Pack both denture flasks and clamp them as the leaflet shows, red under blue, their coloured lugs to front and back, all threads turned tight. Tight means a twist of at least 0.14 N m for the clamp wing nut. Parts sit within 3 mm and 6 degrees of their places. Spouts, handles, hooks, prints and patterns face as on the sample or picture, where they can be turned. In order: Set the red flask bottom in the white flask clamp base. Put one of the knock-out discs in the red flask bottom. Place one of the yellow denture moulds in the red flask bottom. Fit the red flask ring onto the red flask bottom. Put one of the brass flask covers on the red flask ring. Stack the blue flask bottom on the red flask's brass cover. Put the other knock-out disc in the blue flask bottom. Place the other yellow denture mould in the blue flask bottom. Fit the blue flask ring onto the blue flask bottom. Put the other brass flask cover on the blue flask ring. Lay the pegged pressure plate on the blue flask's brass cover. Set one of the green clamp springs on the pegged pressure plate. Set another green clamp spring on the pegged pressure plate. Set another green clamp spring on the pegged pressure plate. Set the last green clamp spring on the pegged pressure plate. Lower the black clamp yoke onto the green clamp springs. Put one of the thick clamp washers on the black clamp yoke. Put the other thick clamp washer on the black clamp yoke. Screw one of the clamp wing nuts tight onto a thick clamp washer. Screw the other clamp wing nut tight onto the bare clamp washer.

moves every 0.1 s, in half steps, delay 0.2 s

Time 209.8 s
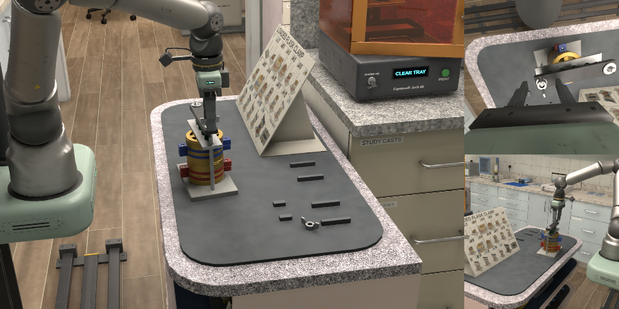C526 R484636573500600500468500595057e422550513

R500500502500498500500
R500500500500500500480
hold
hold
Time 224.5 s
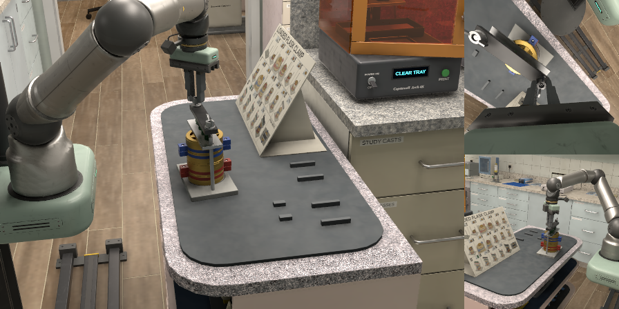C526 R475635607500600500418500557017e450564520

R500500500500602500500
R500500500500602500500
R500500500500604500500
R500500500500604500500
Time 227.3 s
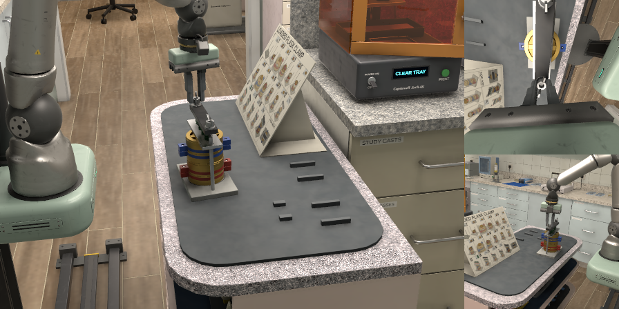C526 R475635607500600500402500480017e408532565

R500500500500576500500
R500500500500548500540
R500500500500524500500
hold
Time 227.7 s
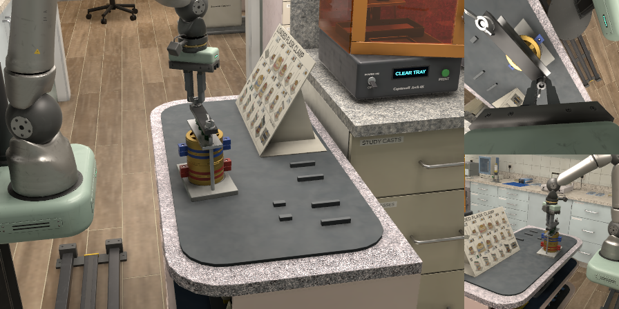C526 R475635607500600500410500543017e408532566

hold
hold
hold
R500500500500454500500e504500492
R500500500500410500500
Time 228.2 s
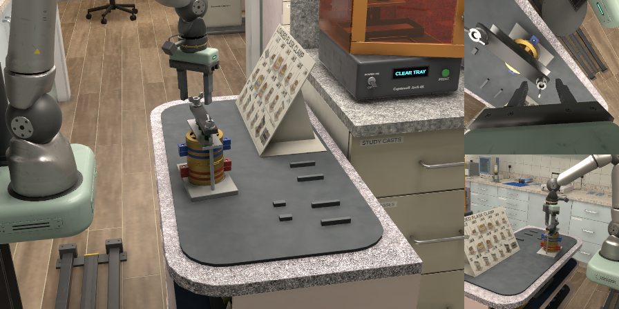C526 R475635607500600500413500549057e408532566

R500500498500396500500
R498500502500394500500
R500500500500394500500
R500500500500394500500
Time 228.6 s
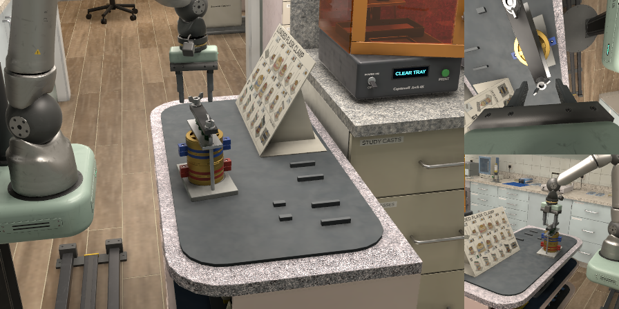C526 R475635607500600500403500477057e408532565

R500500500500394500500
R500500500500394502500e510502488
R500502500500394502500
R502500498500394500500
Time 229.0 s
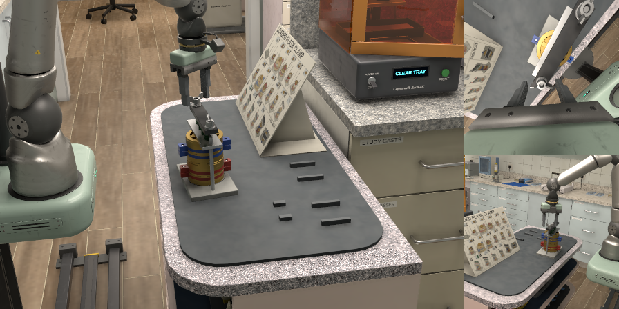C526 R475635607500600500450500413057e409532564

R500500500500394500500
R500500500500394500500e507502486
R500500500500394500500
R498500500500394500500
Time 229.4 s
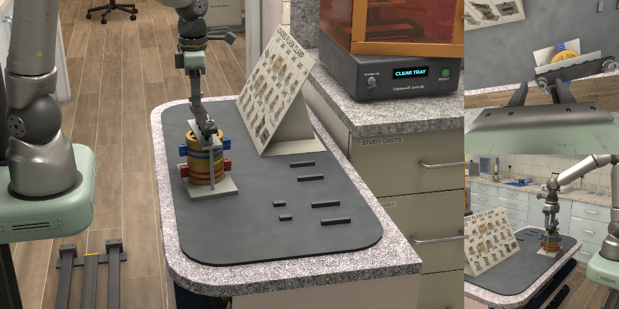C526 R475635607500600500529500404057e411532561

R500500500500394500500e511502482
R500500500500394500500
R500500500500394500500e517508471
R500500500500394500500
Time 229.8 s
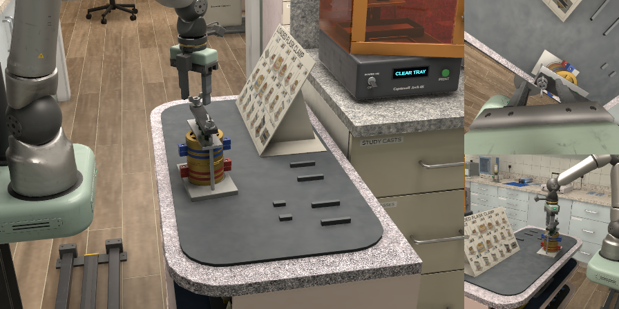C526 R475635607500600500590500456057e413533558

R502500498500396500500
R500500500500396500500e536518447
R498500502500394500500
R500500500500394500500
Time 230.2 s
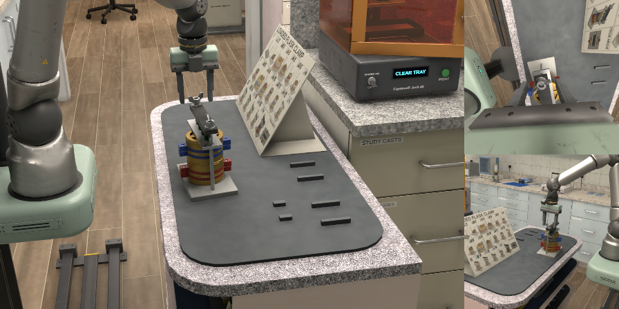C526 R475635607500600500594500535057e419536548

R500502500500396500500
R502502500500396500500
R500500500500394500500
R500500500500394500500
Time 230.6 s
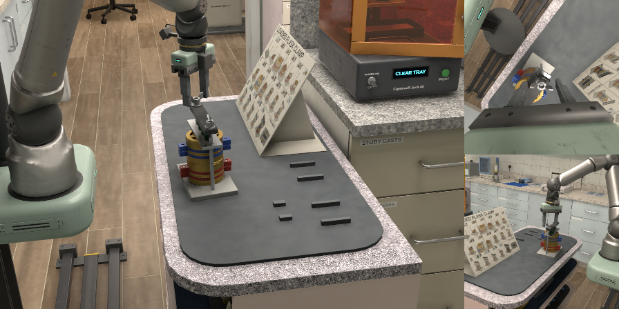C526 R475635607500600500539500592057e430543535

R500500500500396500500
R500500502500396500473
R500500502500394500500
R500500500500402500500
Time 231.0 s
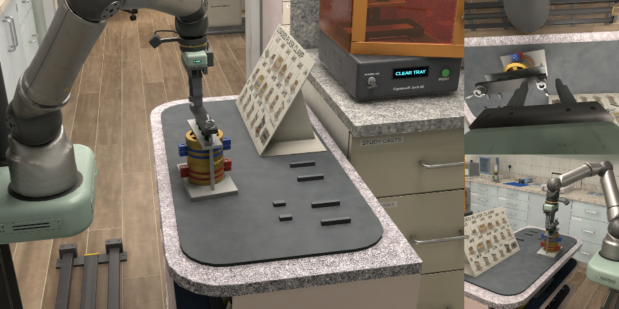C526 R475635607501600500460500592055e442555525

R500502500500440500500
R498502500500480500500
R498500500
R500500500500500502480
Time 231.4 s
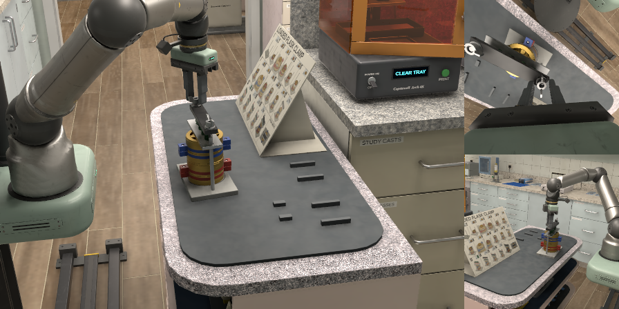C526 R475635607500600501422500563030e449563521

R500500500
R500500500500502500500
hold
hold
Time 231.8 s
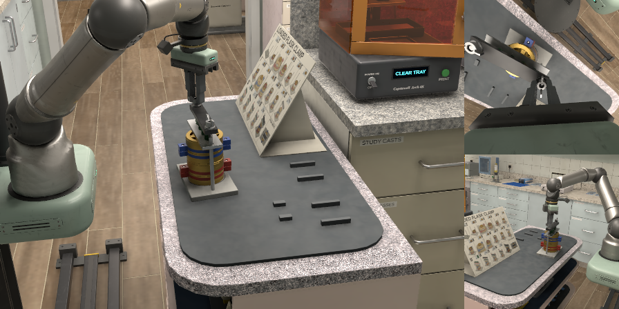C526 R475635607500600500423500563018e449563521

hold
R500500500500544500500
R500500500500588500500
R498500500500602500500
R498500500500604500500
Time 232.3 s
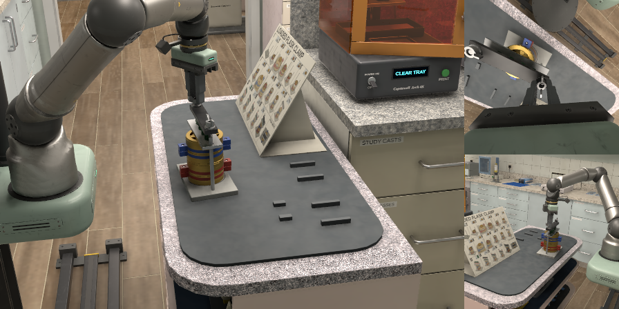C526 R475635607500600501440500580018e444558523

R498500500500604500500
R498500500500604500500
R498500500500604500500
R498500502500604500500
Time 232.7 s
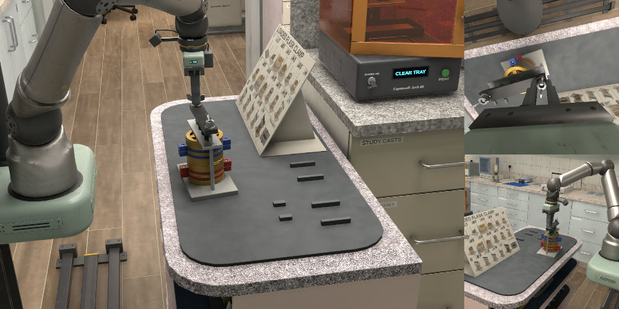C526 R475635607500600501515499599018e433546532

R498500502500604500500
R500500502500602500500
R500500502500604500500
R500500502500604500500
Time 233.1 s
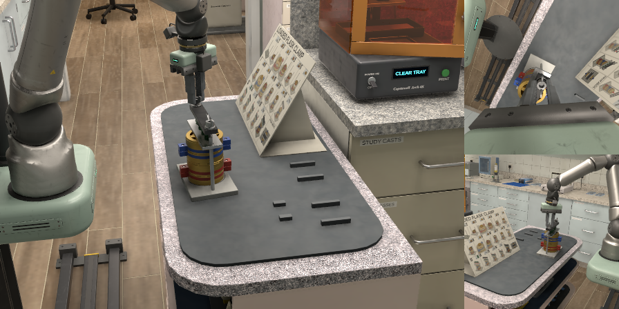C526 R475635607501600500581500558018e421537545

R500500502500602500500
R500500502500602500500
R500500502500604500500
R500500502500604500500e489494522
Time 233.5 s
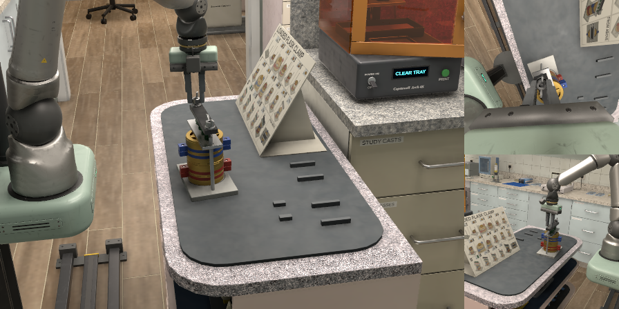C526 R475635607500600500599500483018e413533556

R500500502500604500500
R500500502500604500500
R500500502500604500500
R500500502500602500500
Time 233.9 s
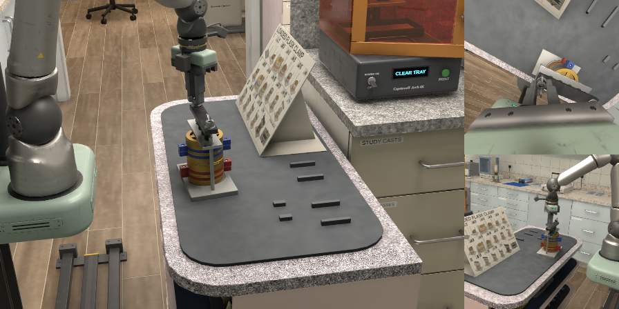C526 R475635607500600499556500417018e411532561

R500500502500602500500
R500500500500604500500
R500500500500604500500
R500500500500604500500
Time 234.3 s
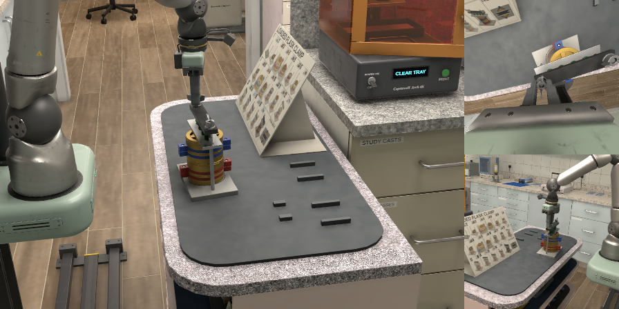C526 R475635607500600500480499402018e409532564

R500500500500604500500
R500500500500604500500
R500500500500604500500
R500500500500604500500
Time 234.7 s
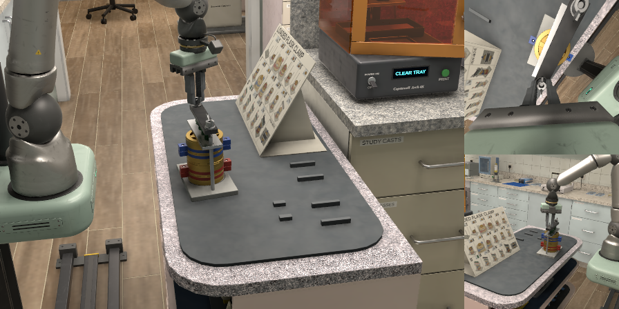C526 R475635607499600500416500446018e409532565

R500500500500604500500
R500500500500598500500
R500500500500574500500
R500500500500548500539
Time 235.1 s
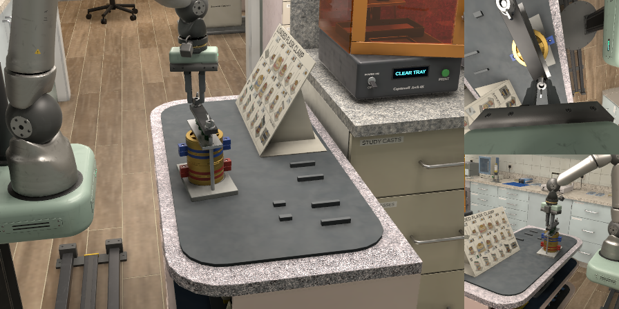C526 R475635607500600500402500522018e408531566

R500500500500524500500
hold
hold
hold
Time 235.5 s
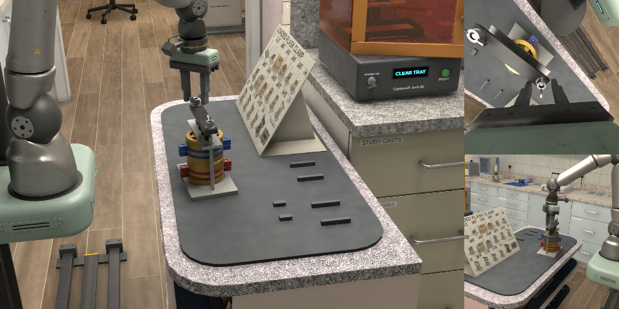C526 R475636607500600501414500551057e408531566

hold
R500500500500454500500e504502492
R500500500500408500500
R500500500500394500500
R498500502500394500500
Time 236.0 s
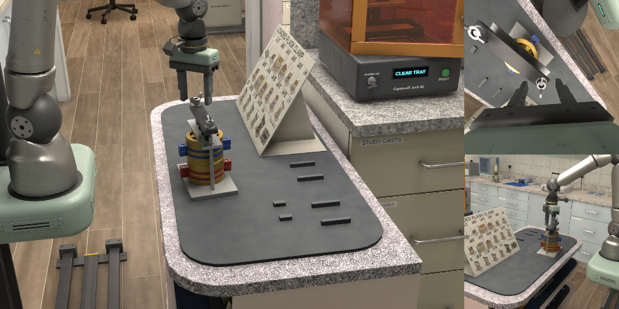C526 R475636607500600500404500529057e408532565

R500500500500394500500
R500500498500394500500
R500500500500394500500e506500490
R500500500500394500500
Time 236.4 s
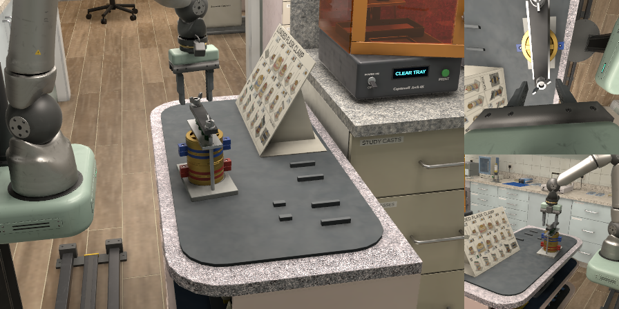C526 R475635607500600500413500450057e409532565

R502500498500394500500
R500500500500394500500
R500500502500394500500
R500500500500394500500e509502486
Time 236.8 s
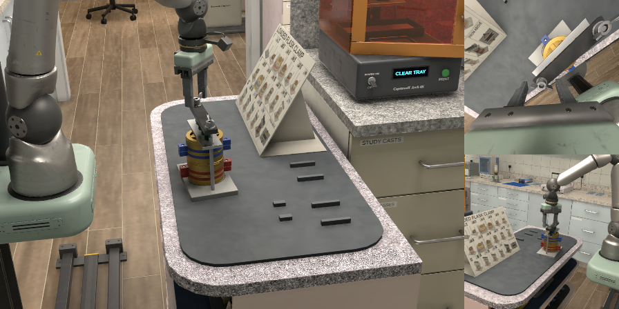C526 R475635607500600500477500403057e410532563

R500500500500394500500
R500500498500394500500
R500500500500394500500
R500500500500394500500e513506478
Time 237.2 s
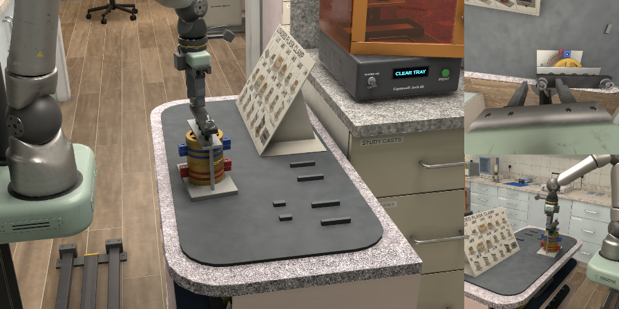C526 R475635607500600500555500416057e411532560

R500500500500394500500
R500500500500394500500
R500500500500392500500e530512457
R500500500500394500500
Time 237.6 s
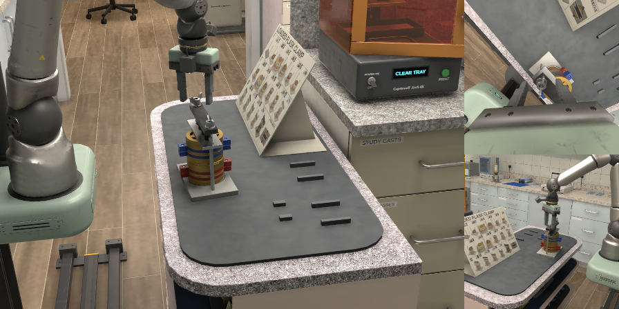C526 R475635607500600500599500483057e415534555

R500500500500394500500
R500500502500394500500
R500500500500394500500
R500500500500394500500
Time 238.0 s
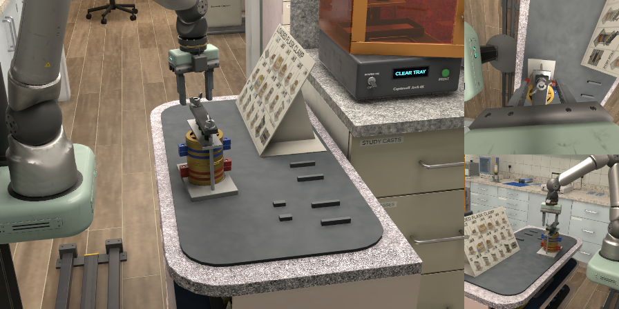C526 R475635607500600500579500561057e423538543

R500502500500394500500
R500502500500396500500
R500500500500396500500
R500500500500394500473
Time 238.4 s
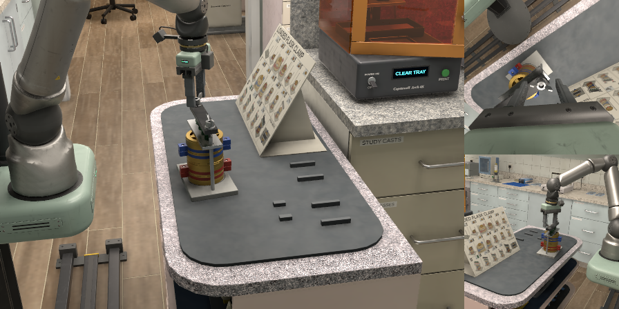C526 R475636607500600500510500599057e435548531

R500500500500394500500
R500500500500402500500
R500500500500440500500
R500502500500480500500
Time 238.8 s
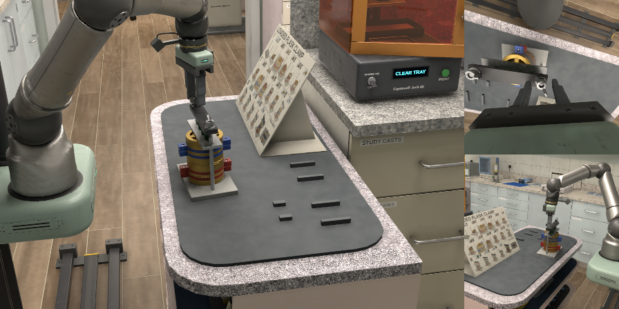C526 R475635607500600500435500576030e446560522

hold
R500500500500500500480
hold
hold
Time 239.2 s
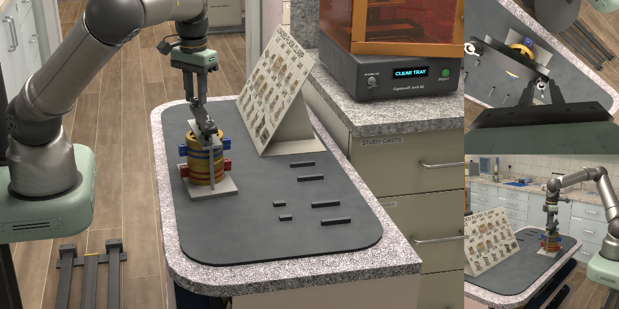C526 R475636607500600500423500563019e448561522

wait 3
R500500500500546500500
R500500500500590500500
R498500500500604500500
R498500500500604500500
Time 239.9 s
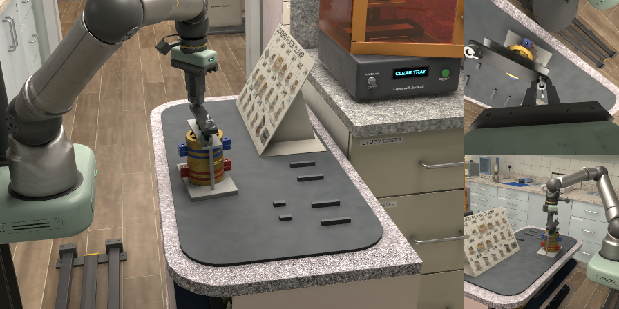C526 R475636607500600500440500580018e443556524

R498500500500604500500
R498500500500604500500
R498500500500604500500
R498500502500604500500
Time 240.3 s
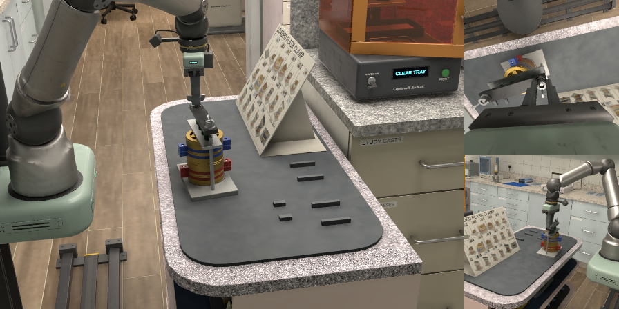C526 R475636607500600500515500599018e432544534

R498500502500602500500
R500500502500602500500
R500500502500604500500
R500500502500604500500
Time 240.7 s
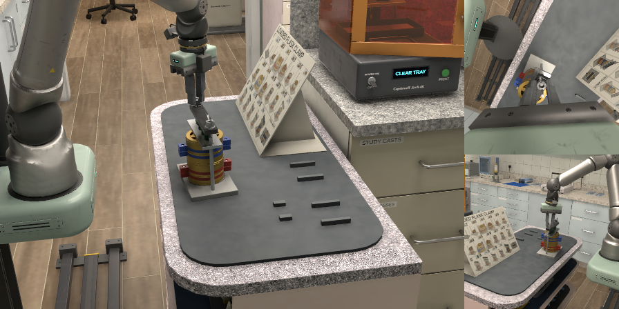C526 R475636607500600500581500558018e421536547

R500500502500604500500e470486543
R500500502500604500500
R500500502500604500500
R500500502500604500500
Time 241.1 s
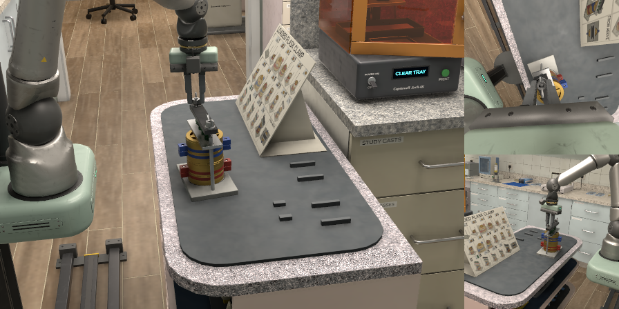C526 R475636607500600500598500481018e414533557

R500500502500602500500
R500500502500602500500
R500500502500604500500
R500500502500604500500e498500504
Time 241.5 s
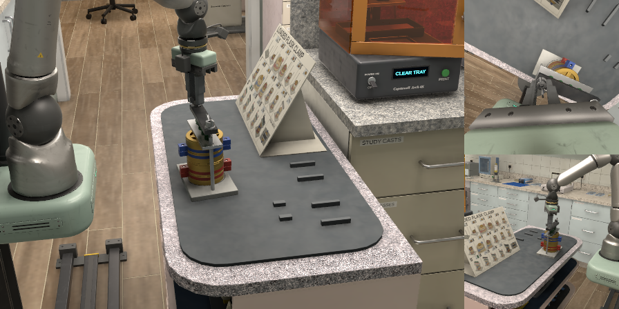C526 R475636607500600500555500417018e411532562

R500500500500604500500
R500500500500604500500
R500500500500604500500
R500500500500604500500
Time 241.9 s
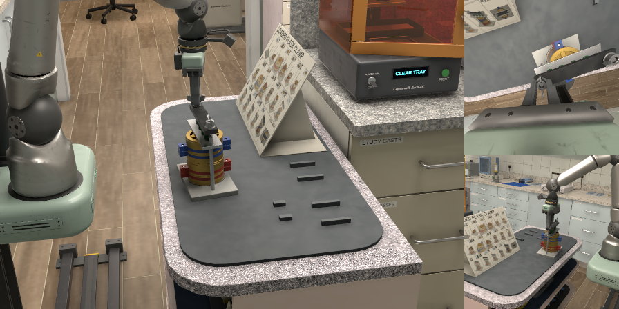C526 R475636607500600500479500402018e410532563

R500500500500604500500
R500500500500604500500
R500500500500604500500
R500500500500604500500
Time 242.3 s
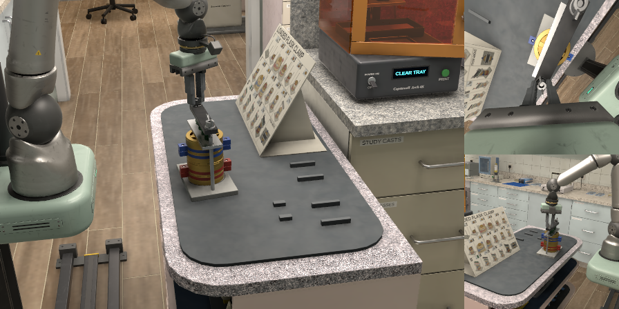C526 R475636607500600500415500447018e409532565

R500500500500604500500
R500500500500600500500
R500498500500576500500
R500498500500546500539
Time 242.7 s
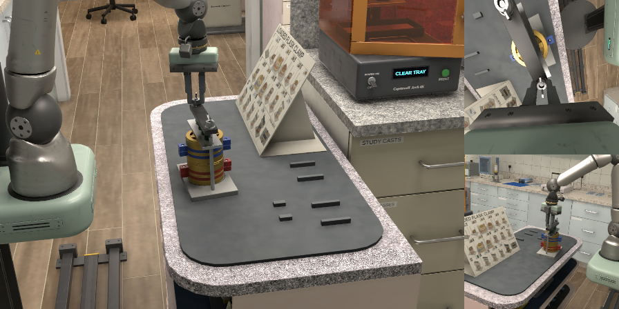C526 R475636607500600500403500524018e408532566

R500498500500522500500
hold
R500500500
hold
